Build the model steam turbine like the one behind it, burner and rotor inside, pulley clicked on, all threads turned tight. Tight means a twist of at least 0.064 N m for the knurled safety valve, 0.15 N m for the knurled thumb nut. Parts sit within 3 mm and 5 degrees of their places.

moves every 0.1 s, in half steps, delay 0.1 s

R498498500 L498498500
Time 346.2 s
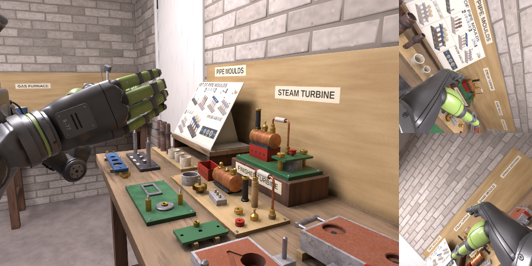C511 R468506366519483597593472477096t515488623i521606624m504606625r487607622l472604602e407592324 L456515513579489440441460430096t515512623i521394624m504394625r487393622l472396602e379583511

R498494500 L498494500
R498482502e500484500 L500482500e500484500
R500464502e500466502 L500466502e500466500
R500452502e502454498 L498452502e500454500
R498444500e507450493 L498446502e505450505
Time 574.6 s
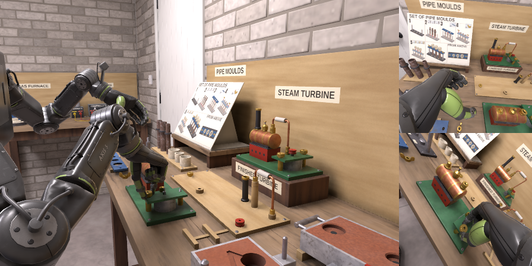C511 R466572427502600502565497576007t511531624i516560625m507545563r490543556l478542551e441556338 L444538501545577454429499430062t515492624i521415625m504414626r487414622l472412609e346542535

hold
R498498498500496500500t508515496
R498498498
hold
Rt506512497i501491497
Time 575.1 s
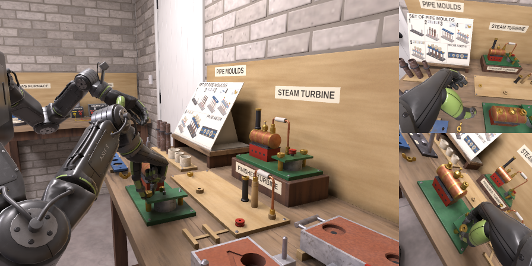C511 R466572427501600502562498578007t512531624i516561626m507545563r490543556l478542551e442555337 L444538501545577454429500430062t515492624i521415625m504414626r487414622l472412609e346542535

Rt502505499i500496499
Rt500499500i500501500
Rt500497500i500503500
Rt501496500i500503500
hold
Rt500499500
hold
Ri500501500
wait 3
R498498498500498500500
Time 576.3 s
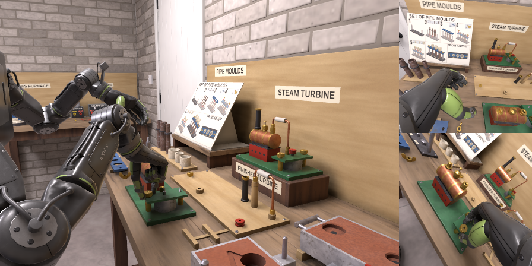C511 R466572427501600502562498578013t512527624i516565626m507545563r490543556l478542551e442555337 L444538501545577454429500430062t515492624i521415625m504414626r487414622l472412609e346542535

R498498498500496500500
R500498498
hold
hold
Rt501500500m500499502r500499502l500499501
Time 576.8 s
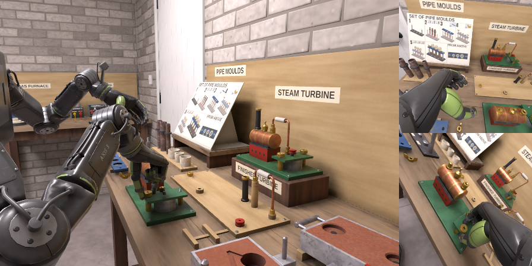C511 R466572427501600502561498579013t512527624i516565626m507545563r490543556l478542551e442555337 L444538501545577454429500430062t515492624i521415625m504414626r487414622l472412609e346542535

Rt501501500m500499505r500500503l500500503
Rt502501500m500499506r500500503l500499503
Ri499500500m500500502r500500503l500500503
Rm500500502
Rm500500502r500500502
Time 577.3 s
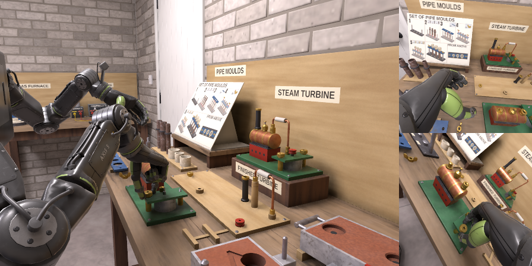C511 R466572427501600502561498579012t514527624i515566626m507544568r490542560l478541555e442555337 L444538501545577454429500430062t515492624i521415625m504414626r487414622l472412609e346542535

Rm500501503r500500502l500500502
Rm500500502
Rt501506500i501494500m499500504r500498505l501498504
Rr500498504
Ri501494500
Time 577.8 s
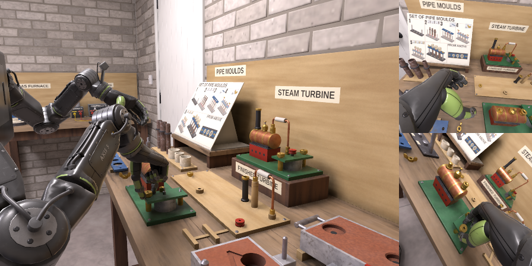C511 R466572427501600502561498579009t514529625i515563626m506543572r490541565l478540558e442555337 L444538501545577454429500430062t515492624i521415625m504414626r487414622l472412609e346542535

Rt501503499i500496499m500500501
R500500500t501508497i501491497m500500499r500500499l501500499
R500502500t502513496i502487495m500500497r500500497l501500497
Rt501515496i502486495
Rt501515496m500500497r500500497l501500497
R498502498i502488496m500500497r500500497l501501497
Rm500500497
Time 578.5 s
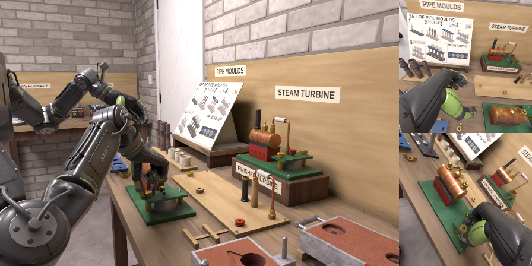C511 R466572427501600502561498579007t515530625i516560625m506544571r490540563l479539556e442555337 L444538501545577454429500430062t515492624i521415625m504414626r487414622l472412609e346542535

Rm500500497r500500497l500500498
Rm500500497l500500498
Rm500500497r500501497l500500498
hold
Rm500500497r500501498l500501499
hold
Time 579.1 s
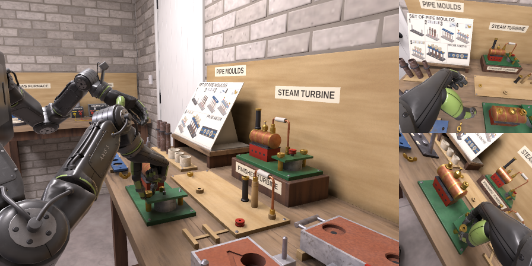C511 R466572427502600502561497579007t515530625i516560625m506544565r490541558l479540552e442555337 L444538501545577454429500430062t515492624i521415625m504414626r487414622l472412609e346542535

hold
Rm500501499r500501499l500501499
hold
hold
Rr499501499
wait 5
R498500498500502500500
R498502498500510500500
